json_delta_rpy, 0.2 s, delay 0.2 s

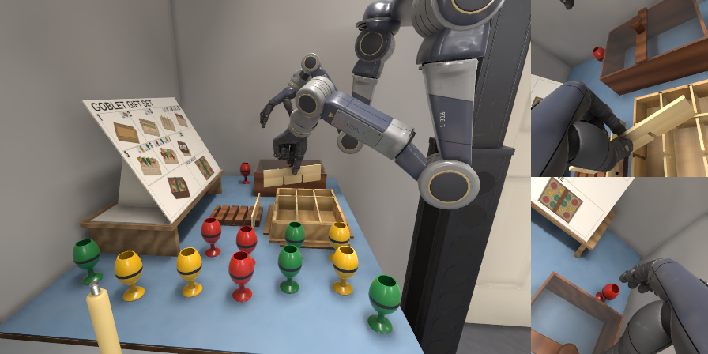R 383 -277 253, 0 0 -100, 100 0 0, 96, tips 15 -12 123, 21 106 124, 4 106 125, -13 107 122, -28 104 102. L 330 5 160, 4 -7 -100, -41 91 -8, 0, tips 16 -38 124, 16 -53 125, 7 -43 72, -10 -40 63, -21 -39 56. Base. Camera 340 719 364, 9 -95 -30, -100 -9 -1

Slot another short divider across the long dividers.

{"left": {"position": {"x": -14.3, "y": -0.4, "z": 1.8}, "rotation": {"roll": 0.5, "pitch": -0.3, "yaw": -6.9}}}
